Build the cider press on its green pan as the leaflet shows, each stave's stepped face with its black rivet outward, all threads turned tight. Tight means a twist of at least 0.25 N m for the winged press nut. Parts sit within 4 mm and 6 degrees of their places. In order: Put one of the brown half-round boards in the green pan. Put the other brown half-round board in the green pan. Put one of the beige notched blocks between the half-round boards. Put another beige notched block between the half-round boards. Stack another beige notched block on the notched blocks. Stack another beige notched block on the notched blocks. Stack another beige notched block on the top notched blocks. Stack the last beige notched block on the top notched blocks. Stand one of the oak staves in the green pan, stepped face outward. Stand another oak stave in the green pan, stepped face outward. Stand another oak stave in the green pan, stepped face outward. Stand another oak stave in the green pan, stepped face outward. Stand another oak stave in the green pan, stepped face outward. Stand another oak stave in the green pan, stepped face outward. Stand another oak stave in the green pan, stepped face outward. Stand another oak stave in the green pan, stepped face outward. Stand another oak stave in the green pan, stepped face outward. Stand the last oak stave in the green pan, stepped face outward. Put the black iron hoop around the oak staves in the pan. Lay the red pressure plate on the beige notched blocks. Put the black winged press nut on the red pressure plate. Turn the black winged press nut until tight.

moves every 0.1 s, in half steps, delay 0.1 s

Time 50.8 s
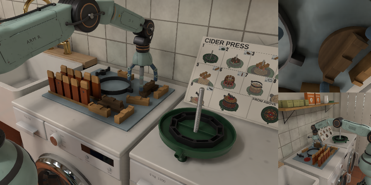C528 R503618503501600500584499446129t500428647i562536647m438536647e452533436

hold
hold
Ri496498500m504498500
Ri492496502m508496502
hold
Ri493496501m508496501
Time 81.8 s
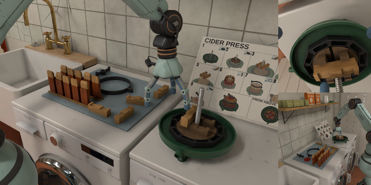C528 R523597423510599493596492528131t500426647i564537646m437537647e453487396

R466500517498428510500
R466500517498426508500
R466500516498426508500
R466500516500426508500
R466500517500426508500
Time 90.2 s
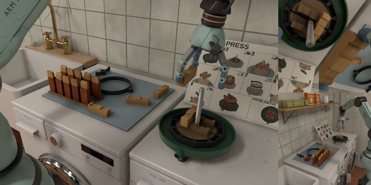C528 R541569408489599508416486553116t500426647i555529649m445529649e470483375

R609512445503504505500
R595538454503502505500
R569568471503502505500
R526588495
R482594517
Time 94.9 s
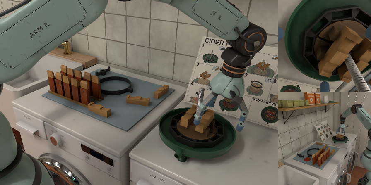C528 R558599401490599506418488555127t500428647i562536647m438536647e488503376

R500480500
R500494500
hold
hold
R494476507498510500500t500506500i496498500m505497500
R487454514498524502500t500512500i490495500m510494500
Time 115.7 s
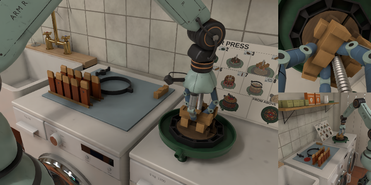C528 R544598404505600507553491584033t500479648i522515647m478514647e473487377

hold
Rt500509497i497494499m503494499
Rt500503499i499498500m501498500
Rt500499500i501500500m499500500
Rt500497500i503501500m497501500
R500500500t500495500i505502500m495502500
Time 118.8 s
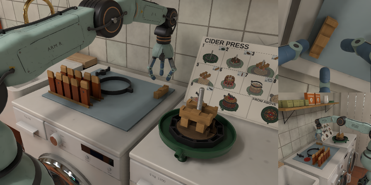C528 R524606491500600500419500559054t500466647i530518647m470518647e470536423

R501522504
hold
R500500500500500500500
hold
hold
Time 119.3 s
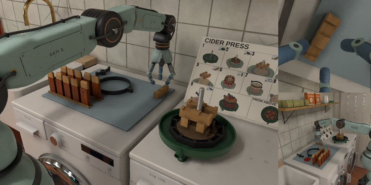C528 R524611493501600501417500557054t500466647i530518647m470518647e470541424

R500516498
R503534496
R503542496
R502542498
R500534500
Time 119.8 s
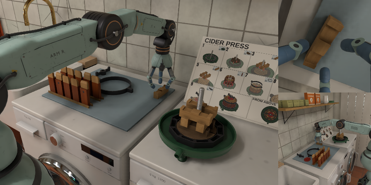C528 R524616492500600501417500557054t500466647i530518647m470518647e471543424

R500526500
R500512500
hold
hold
R500500500
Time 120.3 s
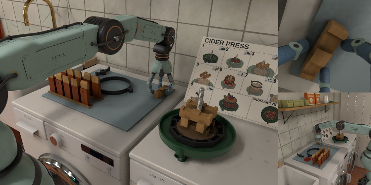C528 R524623492500600501417500556054t500466647i530518647m470518647e471546424

Rt500505501i496498501m504497501
Rt500504502
Ri496498500m504497500
Rt500504501i495497499m505497499
Rt500505501i495497499m505497499
Rt500506500i495497499
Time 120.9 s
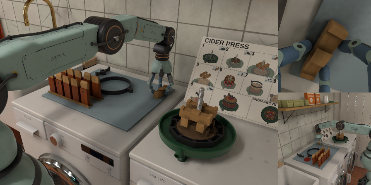C528 R524623492500600501417500557044t500470649i526515647m475514647e471546424

Rt500507500i497498500
Rt500508499
Rt500508498m501499500
Rt500510497i498497500m502498500
Rt500512496i497495499m503497499
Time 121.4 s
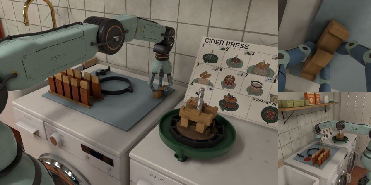C528 R524623492501600501417500557034t500477649i522514647m478513647e471546424

Rt500512495i496494498m503495498
Rt500513495i496492498m503493498
R500498500t500513494i496491497m503492497
R500484500
R503466496
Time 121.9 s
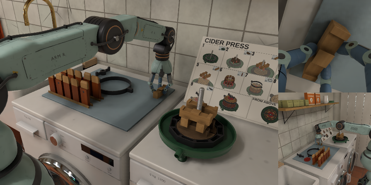C528 R524623492500600501417500556033t500479648i522514647m479515647e471546424

R506452481
R512444464500500502500
R520440441501500504500
R529438418
R532434406502498502500
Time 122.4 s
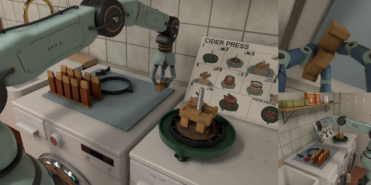C528 R526610485499600501417499556032t500479648i522514647m479515646e472529420

R530432402503498505500
R532432403
R534432403501500504500
R535430401501500504500
R532434403501498504500
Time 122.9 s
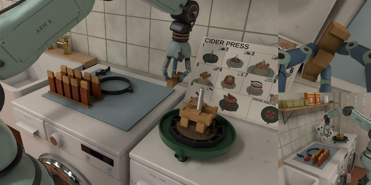C528 R535592458496600504417495556032t500479648i522514647m479515646e474505403

R532432403501498504500
R533432401501498504500
R535432401501500504500
R534436403501500504500
R535446399501498504500
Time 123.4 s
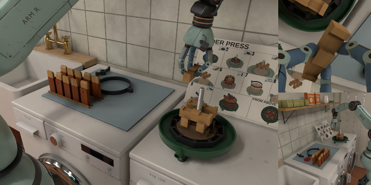C528 R544573431493600506417490554032t500479648i522514647m479515646e474493387

R535464397501498504500
R528518416501500504500
R520566441
R510582471
R504576493
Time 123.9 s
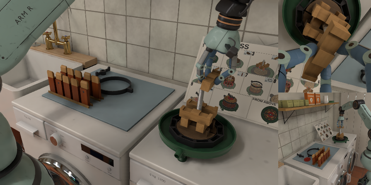C528 R551570408489599508417487554032t500479648i522514647m479515646e478491376

R500562500
R498546500
R498524500500500500500
R500508500
hold
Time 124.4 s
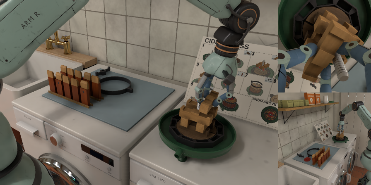C528 R552587406489599508417487554032t500479648i522514647m479515646e482495377

hold
R500500500
R500504500500500502500
R500506500
R500508500501502504500
R500506500
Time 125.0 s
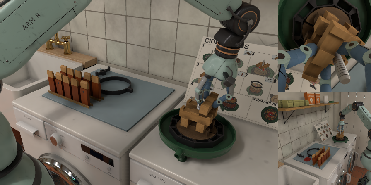C528 R552588406488599508417486554032t500479648i522514647m479515646e482496377

R500508500
R500510500
R502510500
R502508498
R500506500497500495500
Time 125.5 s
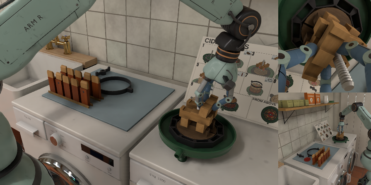C528 R552591406487599508417484554032t500479648i522514647m479515646e484498377

R496504501494500491500
R495504503492500488500
R495504503492500488500
hold
hold
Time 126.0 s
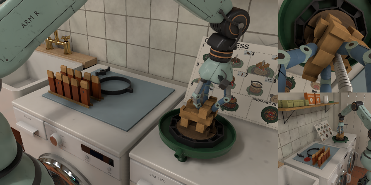C528 R551592406495600503417494555032t500479648i522514647m479515646e481495378

hold
Rt500506498i498496499m501496499
Rt500499500i500499500m500499500
Rt500498500i502501500m498501500
Rt500496500i504502500m496502500
Rt500487499i510505500m490505500
Rt500487498i510504499m489504500
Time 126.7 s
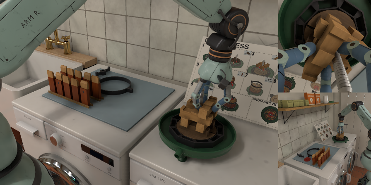C528 R551592406495600502417495555039t500476648i524516647m476516646e480495379

Rt500492498i504501499m494501500
Rt500499499i499498499m501498500
Rt500502500
Ri498498500m503498500
hold
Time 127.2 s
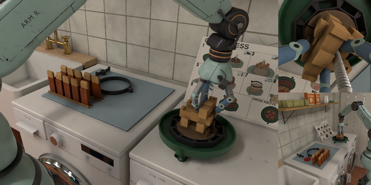C528 R552592406495600502417494555051t500467647i529517646m471517647e480495379

R500498500
R500496500
R500490500
R500482500
R500474500
R500470500
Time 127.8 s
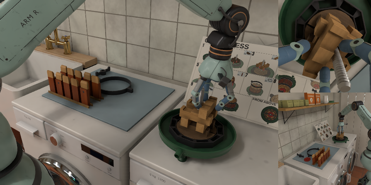C528 R552590406495600502417495555050t500467647i528516646m472517646e480494378

R500470500
R500476500
hold
hold
hold
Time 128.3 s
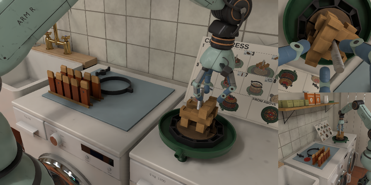C528 R551583406495600502417495555050t500467647i528516646m472517646e478492378

R495470503500502500500t500488500i511506500m489506500
R486442507498504500500t500476500i521512500m479512500
R463436521498512500500t500466500i530517500m470517500
R435448536498520502500t500472500i526515500m474515500
R412472549496528501500t500482499
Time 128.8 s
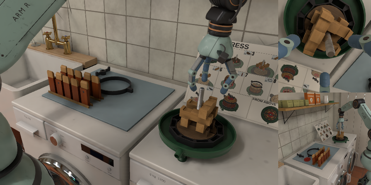C528 R549575407495600502418495557079t500452647i541523647m460524647e473487378

R398498557496534501500
R391512561496536501500
R392514559496534501500
R392514559496536501500
R389516561496536501500
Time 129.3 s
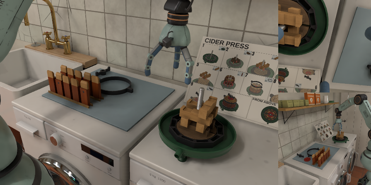C528 R523572422496600500438497579127t500428646i562535647m438536647e456477381

R389516561494536501500
R389516561494538501500
R392514559496536501500
R394514560498536502500
R392516559496536501500
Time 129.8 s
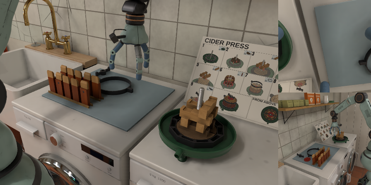C528 R490577440495600496472502596127t500428646i562535647m438536647e443473386

R391516561496536499500
R391516561496536499500
R392516559496536499500
R394516560496536499500
R391516563496538499500
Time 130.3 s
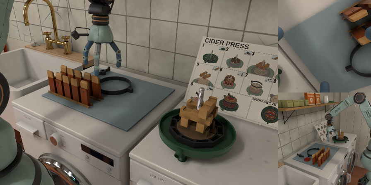C528 R460581457495600494506507600127t500428646i562536647m438536647e434474393

R389518563496538499500
R391516561496536499500
R394516560496534499500
R400518557496534499500
R415524548498530500500
